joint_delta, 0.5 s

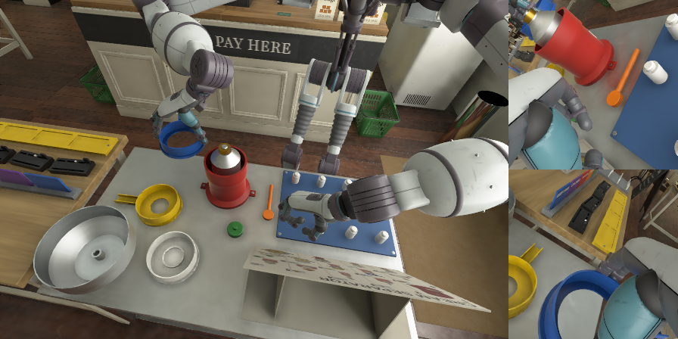R joints 75 64 -66 125 -137 115 -51, 565 -385 179, 1 0 -100, 20 -98 0, 119, tips 21 -15 151, 31 134 152, 6 132 154. L joints 93 41 -93 97 100 -44 -67, 676 34 82, 25 -7 -96, 28 96 0, 16, tips 24 -33 133, 26 -83 135, 8 -54 93. Torso joints 487. Camera 1017 26 712, -60 -22 -77, -37 93 3

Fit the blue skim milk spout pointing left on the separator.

R713488290478649501669494t499513502i498482505m500487501 L499500500500500500499501t500500500i500500500m500500500
